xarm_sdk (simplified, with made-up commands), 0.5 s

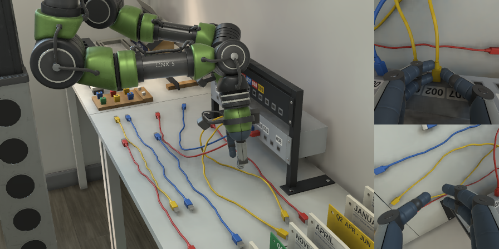R 353 -288 952, 18 25 -95, 25 92 29, 18, tips 0 -18 146, 12 17 147, -12 17 147. L 495 44 899, 12 -15 -98, 10 99 -14, 7, tips 0 13 144, 12 -11 146, -12 -12 146. Base. Camera -117 -1195 1527, 32 84 -43, 93 -37 -3
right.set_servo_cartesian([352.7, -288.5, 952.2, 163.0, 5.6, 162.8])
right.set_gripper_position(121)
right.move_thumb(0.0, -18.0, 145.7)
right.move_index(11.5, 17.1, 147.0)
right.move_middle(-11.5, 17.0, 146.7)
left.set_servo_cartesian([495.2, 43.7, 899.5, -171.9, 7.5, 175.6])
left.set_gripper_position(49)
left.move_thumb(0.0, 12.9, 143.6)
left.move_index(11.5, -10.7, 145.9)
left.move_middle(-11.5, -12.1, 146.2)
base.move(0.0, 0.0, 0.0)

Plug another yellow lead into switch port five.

right.set_servo_cartesian([355.4, -288.3, 951.2, 163.1, 5.5, 162.9])
right.set_gripper_position(122)
right.move_thumb(0.0, -18.3, 145.5)
right.move_index(11.5, 17.4, 147.1)
right.move_middle(-11.5, 17.6, 146.9)
left.set_servo_cartesian([492.5, 43.0, 898.9, -171.8, 8.2, 175.8])
left.set_gripper_position(0)
left.move_thumb(0.0, -1.7, 137.0)
left.move_index(11.5, 2.4, 140.6)
left.move_middle(-11.5, 1.2, 141.0)
base.move(0.8, 0.1, 0.0)
